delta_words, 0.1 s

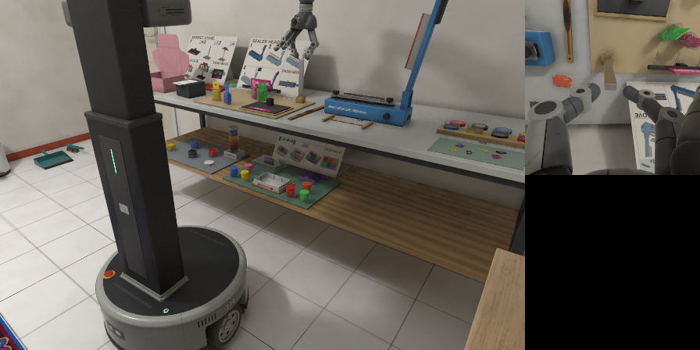R 175 199 1676, -6 100 4, -78 -7 62, 32, tips 0 -30 176, 30 122 159, 0 26 177, -30 122 159. Base. Camera 1211, -1 43 90, 100 2 0

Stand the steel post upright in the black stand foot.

R right 1 down 21 tipaway 0 open 3t500500501i500502498m500503501r500502498 B500500500
